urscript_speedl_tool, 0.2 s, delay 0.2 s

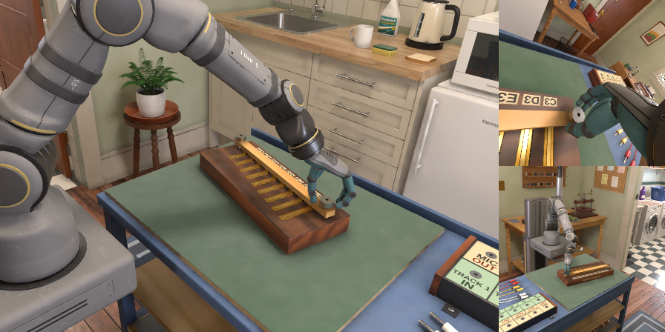R 168 446 669, -1 100 -1, 99 1 -15, 35, tips 13 15 105, 20 63 105, 5 62 105. Base. Camera 540, 2 49 87, 100 -5 0

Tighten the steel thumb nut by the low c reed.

speedl(in_tool([0.003, 0.001, 0.001, 0.00, 0.00, -1.88]), a=5)
rq_move(145)
set_thumb([0.000, 0.000, 0.000])
set_index([0.000, 0.000, 0.000])
set_middle([0.000, 0.000, 0.000])
set_base([0.000, 0.000, 0.00])
